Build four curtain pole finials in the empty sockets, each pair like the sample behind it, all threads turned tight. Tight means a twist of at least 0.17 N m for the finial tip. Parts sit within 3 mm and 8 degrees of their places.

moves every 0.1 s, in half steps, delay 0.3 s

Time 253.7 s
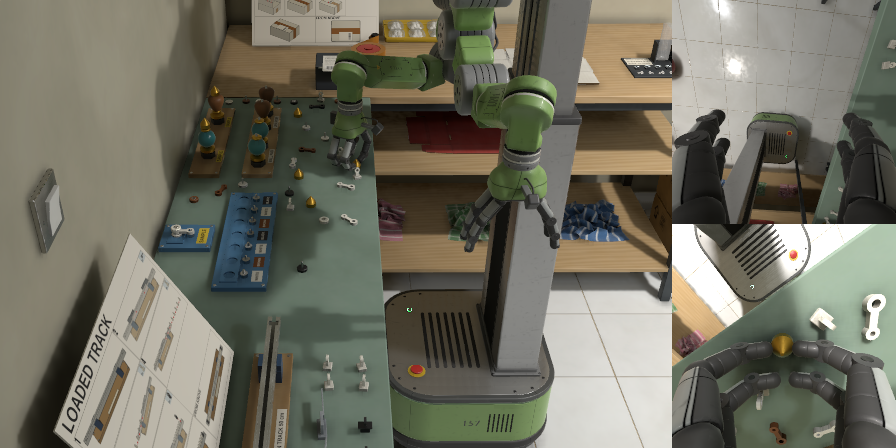C533 R508751695500600500448500415018t518482630i518516630m482511628r482490628e573700736 L577701542500600500400500493126t518574647i518426647m482426647r482574647e571664615

hold
R500498502
R498484502500496500500
R496466504500488500500
R488456508500472500500t500505498i500493497m500499500r500501500
R480456510500456500500t500506498i500491496m500497500r500503499
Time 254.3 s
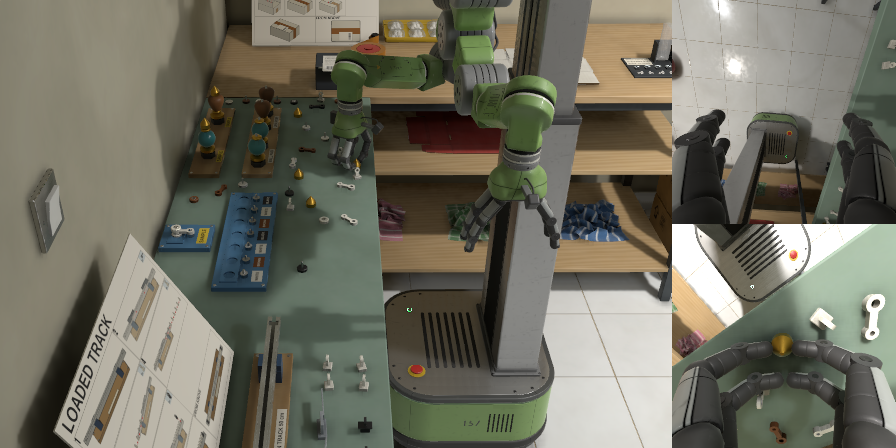C533 R508750695500600500449500414018t518482631i518516631m482510628r482491628e573700736 L577701542500600500400500493126t518574647i518426647m482426647r482574647e571664615

R474460512500442500500
R472468514500434500500t500505498i500492496m500499500r500501500
R470476514500432500500t500504498i500494497m500501501r500498501
R470478514500430500500i500495498m500502502r500497502
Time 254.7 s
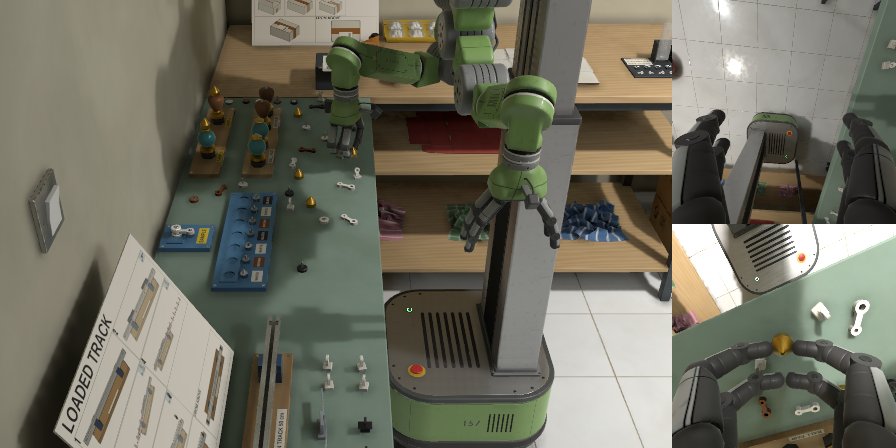C533 R504741697500600499475499403018t518482631i518516631m482508628r482493628e569699733 L577701542500600500400500493126t518574647i518426647m482426647r482574647e571664615

R470482514500430500500t500503498m500503501
R472486514500430500500i500496498m500503501r500498501
R470486516500430500500t500502499r500498501
R472486514500430500500
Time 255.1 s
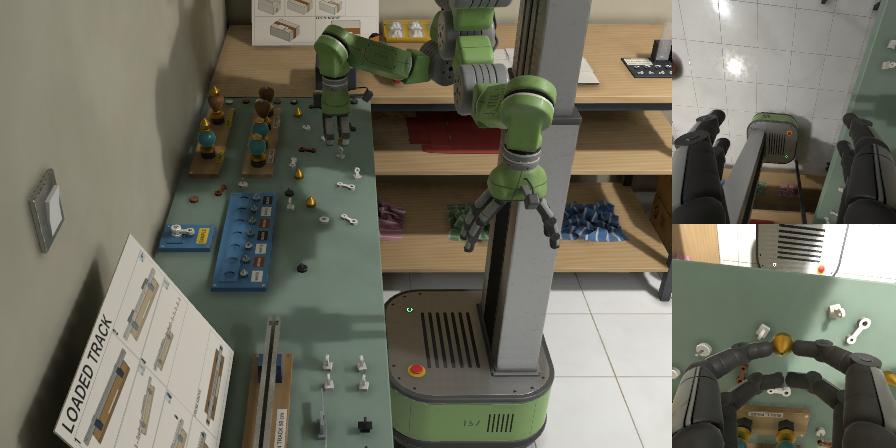C533 R498737699501600499524499403018t518482631i518516631m482509629r482491629e564698731 L577701542500600500400500493126t518574647i518426647m482426647r482574647e571664615

R470486514500430502500
R472486514500430502500
R472486516500432502500i500497499m500501501
R472488516502432500500
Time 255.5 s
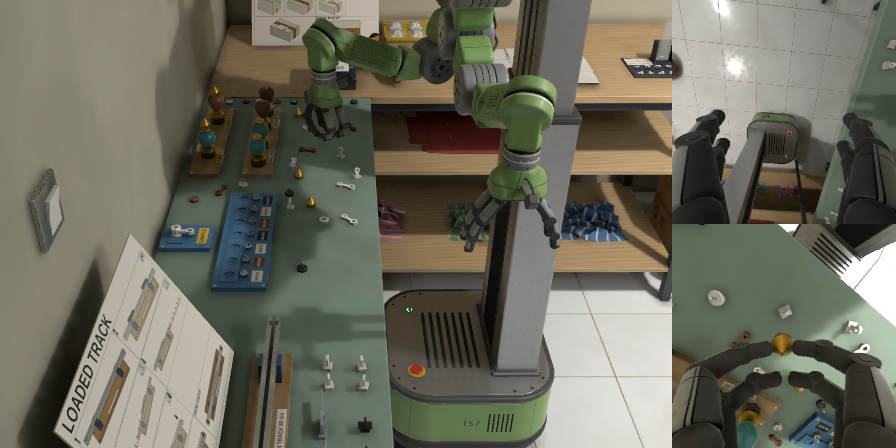C533 R492734702501600499568499427018t518482631i518516631m482511630r482490630e559696729 L577701542500600500400500493126t518574647i518426647m482426647r482574647e571664615

R472488514502430500500r500499500
R470486514500430502500
R470486516498430502500i500496498
R472486516500432500500m500499500r500501500
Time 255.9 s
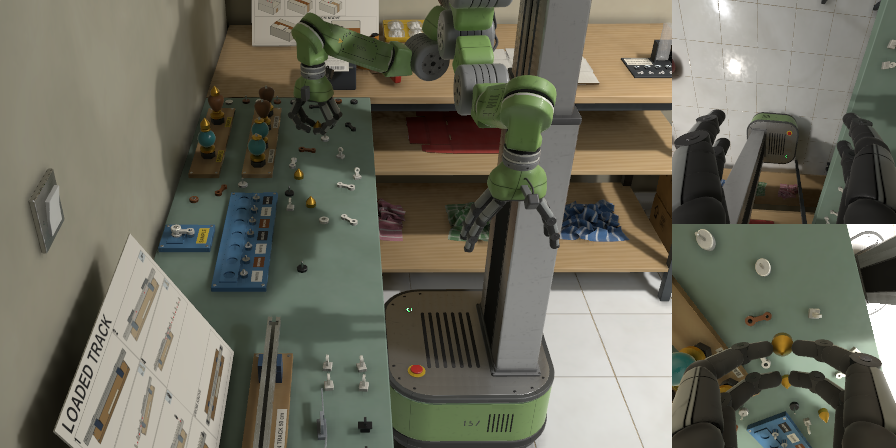C533 R485732705501600500595499469018t518482631i518516632m482512630r482489630e554693728 L577701542500600500400500493126t518574647i518426647m482426647r482574647e571664615

R472486514500432500500t500503499
R472486514500430502500i500495498m500499499
R472486514500430502500
R472486514500430500500i500496498
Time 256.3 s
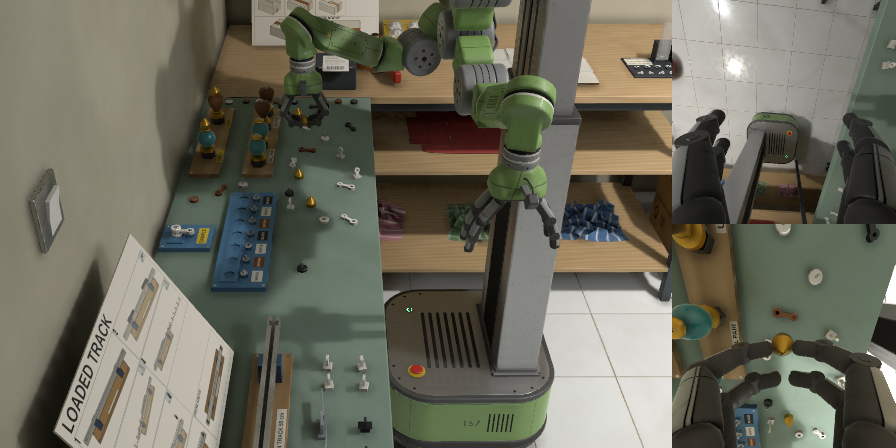C533 R479729708501600500598499518018t518482631i518516632m482512630r482489630e549689727 L577701542500600500400500493126t518574647i518426647m482426647r482574647e571664615

R472486514500430500500m500501500
R472486516500432502500t500502499r500499500
R470484516500432502500
R472484514500432500500
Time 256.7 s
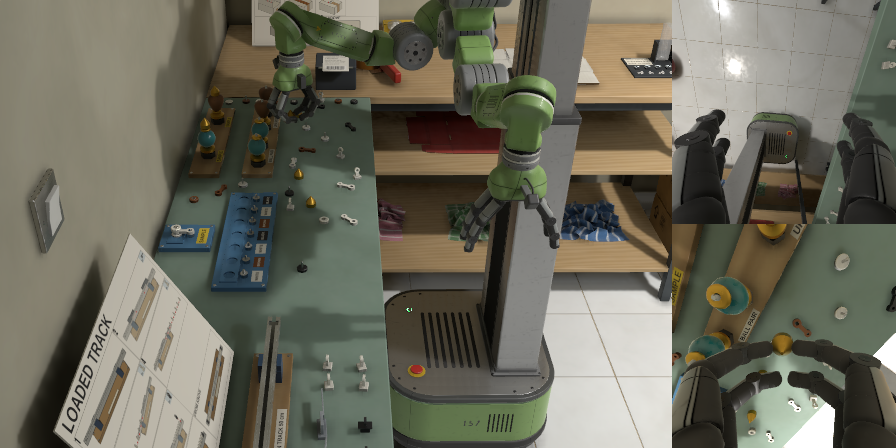C533 R473726710501600501577499564018t518482632i518516632m482511630r482490630e544685727 L577701542500600500400500493126t518574647i518426647m482426647r482574647e571664615

R472486514500430500500
R472486516500430502500
R472486514500434502500t500503498r500501500
R476488512500440500500m500499500
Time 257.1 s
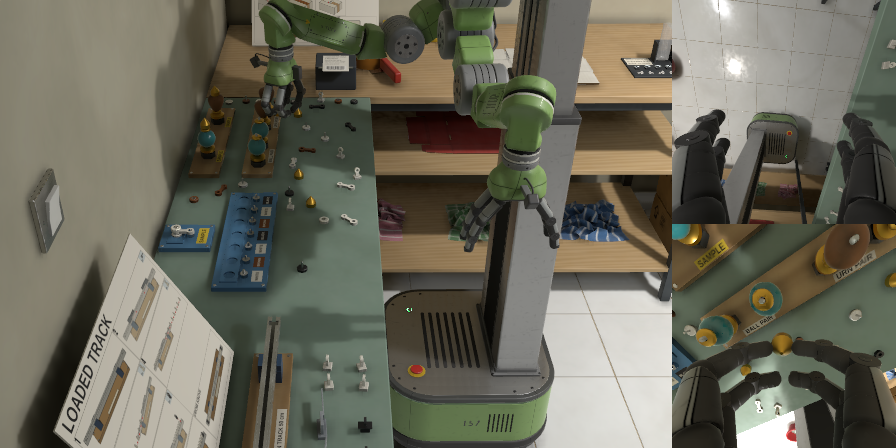C533 R466724713501600501537499593018t518482632i518516632m482512630r482489630e539681727 L577701542500600500400500493126t518574647i518426647m482426647r482574647e571664615

R482490510500452500500
R488492508500466500500
R494494506500482502500
hold
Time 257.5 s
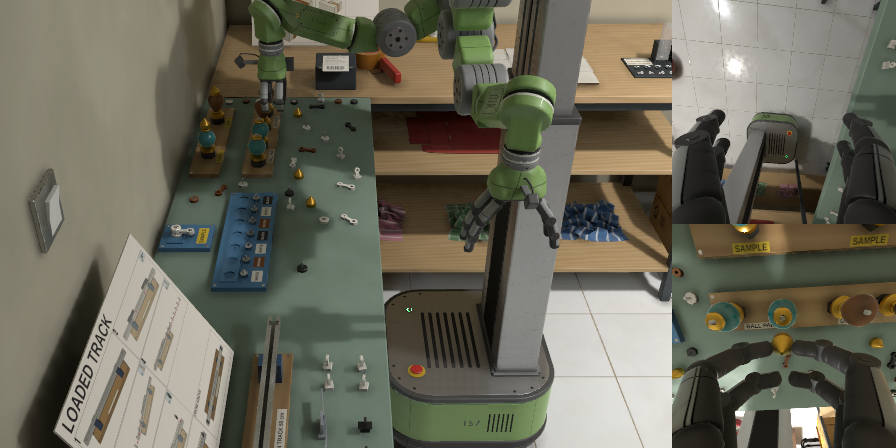C533 R461722715500600501495499600018t518482632i518516632m482511630r482490630e534677727 L577701542500600500400500493126t518574647i518426647m482426647r482574647e571664615

Rm500501500r500499500
hold
R500500500498502500500t500502499
R492504500498508500500
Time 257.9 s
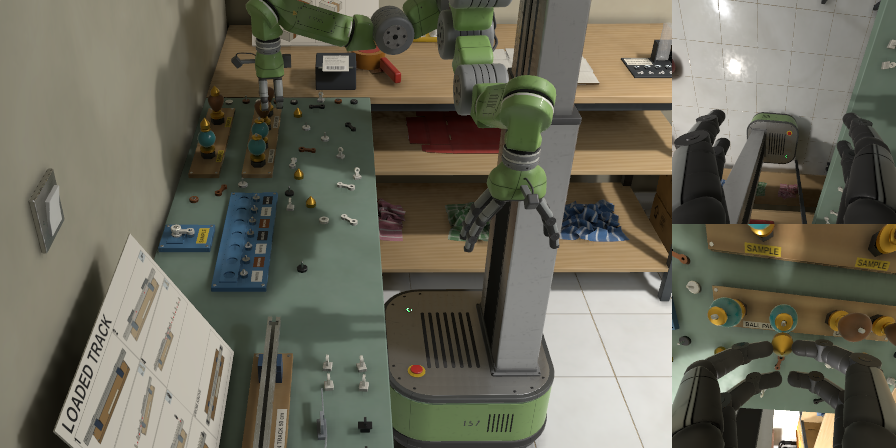C533 R460721716500600501487499599018t518482631i518516632m482511630r482490630e534676727 L577701542500600500400500493126t518574647i518426647m482426647r482574647e571664615

R486508500500516500500t500503499m500499500r500501500
R486516498500518500500i500495498
R488520498500514500500
R494518500
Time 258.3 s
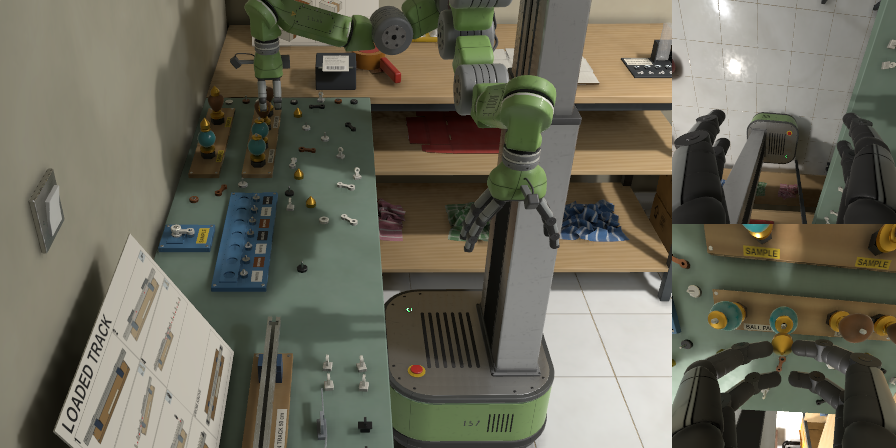C533 R458722716500600501493499600018t518482632i518516632m482512630r482489630e532676727 L577701542500600500400500493126t518574647i518426647m482426647r482574647e571664615

R500514502i499496498
R502512502m500501500r500499500
R502510502t500502498
R502506502
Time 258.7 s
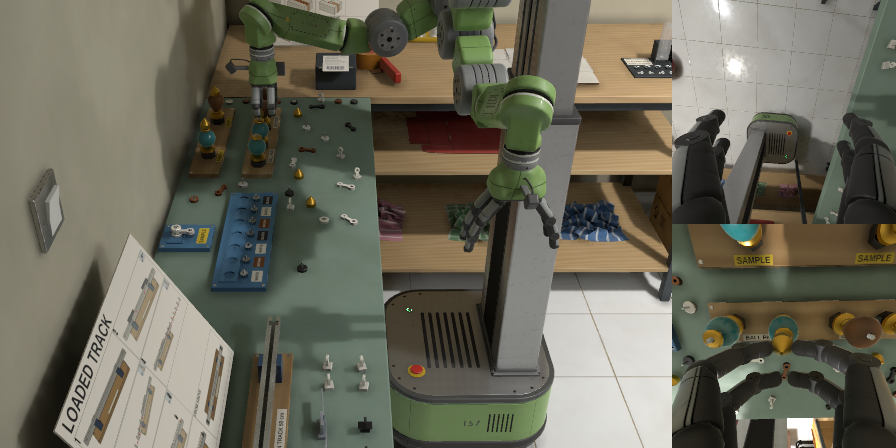C533 R456726715501600501499499600018t518482632i518516632m482511630r482490630e531677727 L577701542500600500400500493126t518574647i518426647m482426647r482574647e571664615

hold
Rt501504499i499495498m500498500r500502499
R504504502500500500500t501505499i499493498m500497499r500503499
Ri499493497r500504498
Rr500502499
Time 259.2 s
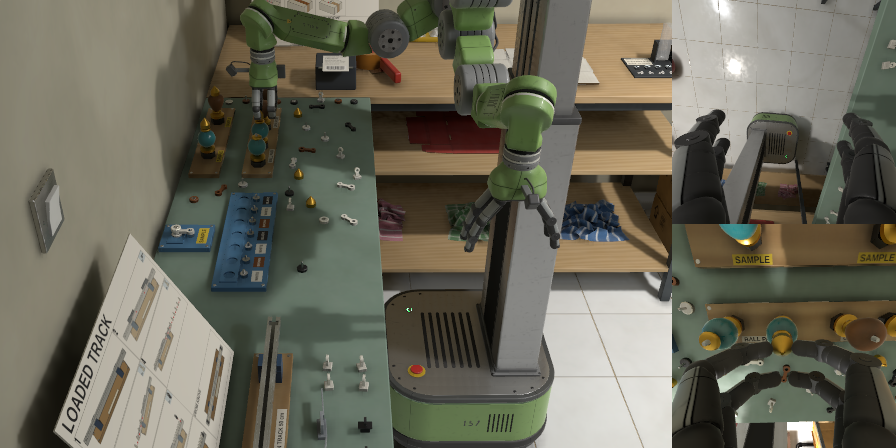C533 R456727715500600501499499600018t518482631i518516631m482512630r482489630e531678727 L577701542500600500400500493126t518574647i518426647m482426647r482574647e571664615

R502504500500508498500t500504499i499494498
R502506494500550498500t500503499m500501501r500498501
R500506486500596500500i500495498m500502501
R498506482500620500500i500496498
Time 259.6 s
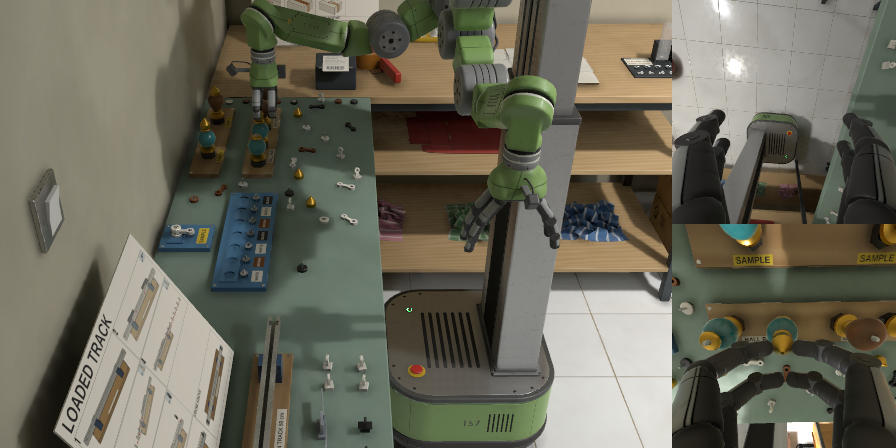C533 R456727715499600501499499600018t519482631i518516631m482509629r482492629e531678727 L577701542500600500400500493126t518574647i518426647m482426647r482574647e571664615

R494504484498626498500t500502499r500498501
R490504488498626498500
R486504492500626498500i500496499m500501501
R484504496500626500500m500501500
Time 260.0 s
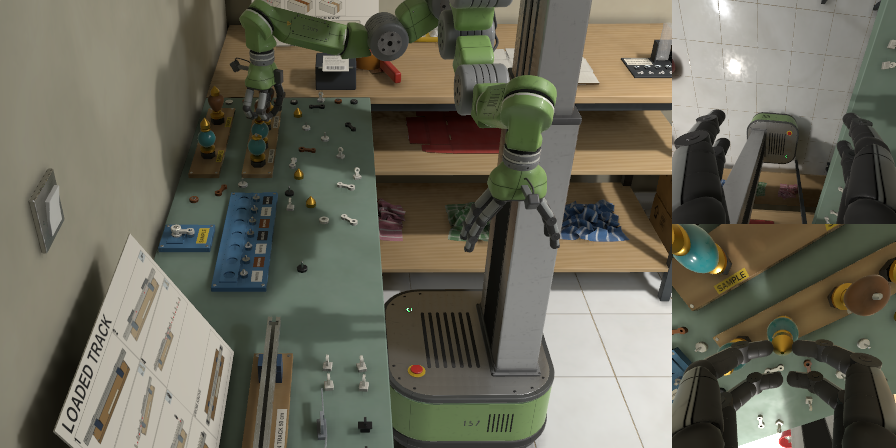C533 R455727712499600501561499579018t519482631i518516631m482511630r482491629e529680725 L577701542500600500400500493126t518574647i518426647m482426647r482574647e571664615

R484504500498626500500t500503499i500495498m500500499r500501499
R484504504498626500500i500494498m500499499
R486504510500626500500m500498499r500502499
R488504514500626500500t500504498i500493497m500498499r500502499
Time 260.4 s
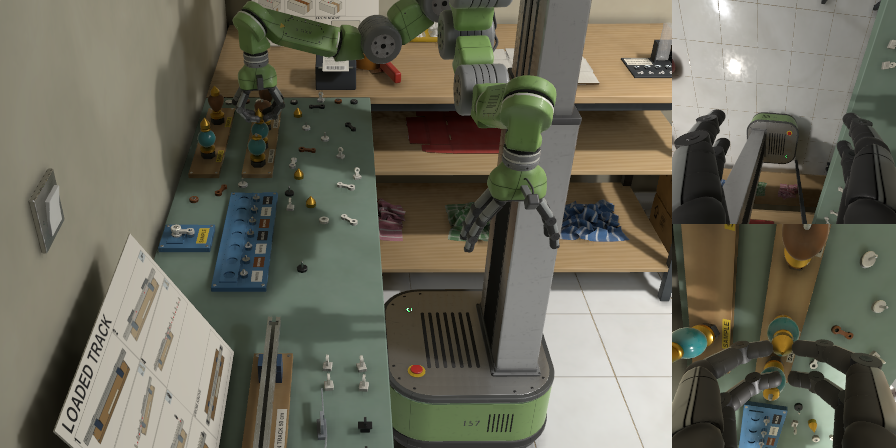C533 R452727710500600501600500501018t519482631i518516631m482511630r482489630e525681724 L577701542500600500400500493126t518574647i518426647m482426647r482574647e571664615

R490504516498626500500m500498499r500502499
R494504518498626500500
R498504522500626500500t499504499
R502504522500626500500
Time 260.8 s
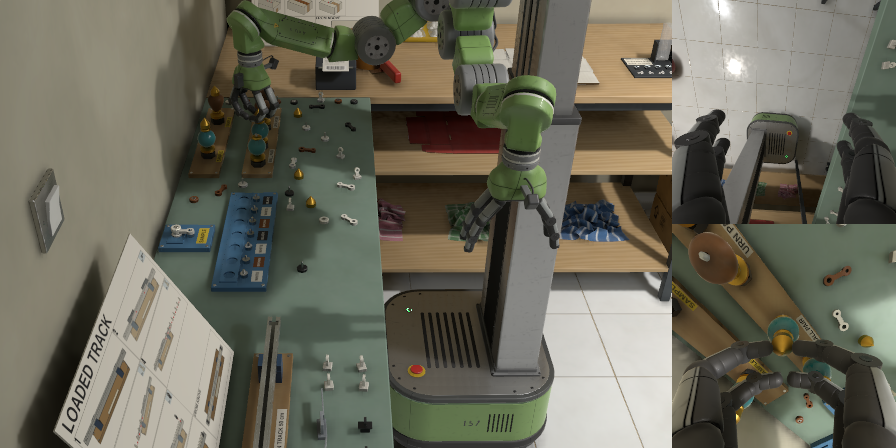C533 R448727711500600500563500423018t519482631i518516631m482510629r482491629e522682725 L577701542500600500400500493126t518574647i518426647m482426647r482574647e571664615

R506502522498626500500
R510504520498626500500t500504499i500494498m500501501r500499501
R514504518500626500500
R518504516500626500500t500503499
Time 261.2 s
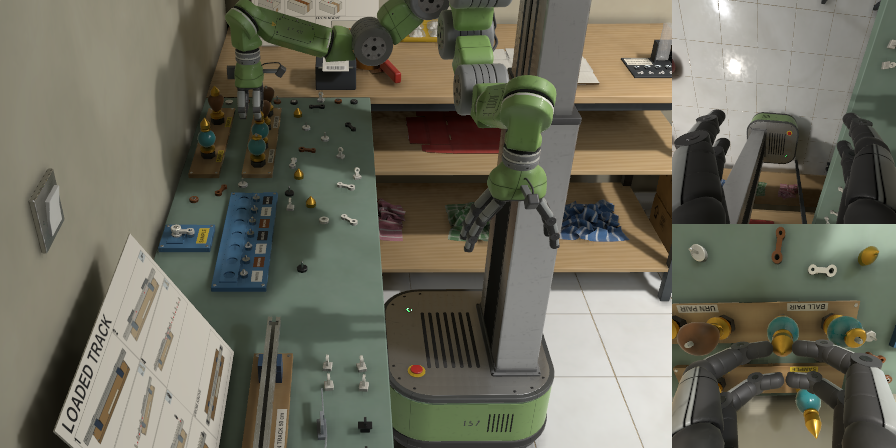C533 R447727715500600500479500402018t518482631i518516631m482509628r482492628e522683726 L577701542500600500400500493126t518574647i518426647m482426647r482574647e571664615

R520504512500626500500i500495498m500501500
R522504508500628500500t500502500m500502501r500498501
R520504506500618498500i500496499r500499501
R514504504500576498500t500501500i500499500m500500501r500499500
